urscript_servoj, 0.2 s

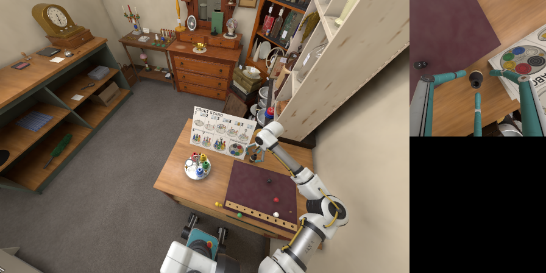R joints 105 34 -87 91 94 -95 28, 686 -142 882, 0 2 -100, 87 49 1, 67, tips 0 -39 199, 35 20 200, -35 20 200. Torso joints 220. Base. Camera 194 21 1728, 51 20 -84, 37 -93 0
servoj([1.8261, 0.5894, -1.5108, 1.5864, 1.6451, -1.6615, 0.4873])
rq_move(157)
set_thumb([0.000, -0.039, 0.199])
set_index([0.035, 0.020, 0.200])
set_middle([-0.035, 0.020, 0.200])
set_torso([0.220])
set_base([0.000, 0.000, 0.0000])

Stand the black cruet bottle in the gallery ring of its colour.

servoj([1.8304, 0.5791, -1.5200, 1.5790, 1.6405, -1.6742, 0.4894])
set_thumb([0.000, -0.040, 0.199])
